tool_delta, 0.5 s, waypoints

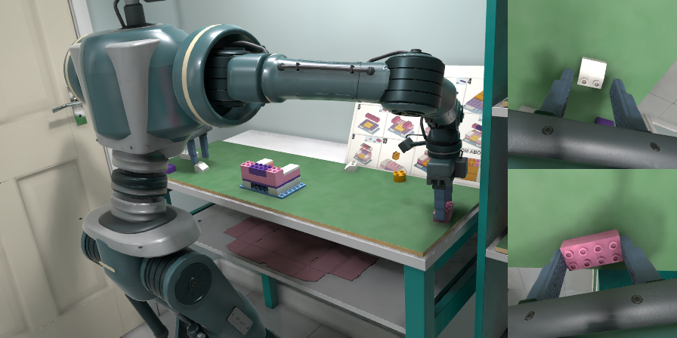R 351 498 972, 0 100 -1, 50 1 87, 63. L -229 475 1449, 0 100 0, -53 0 -85, 44. Base. Camera 531, -4 35 94, 99 12 0

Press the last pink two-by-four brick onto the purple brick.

R509500488500500497490 L500500500 B500500500
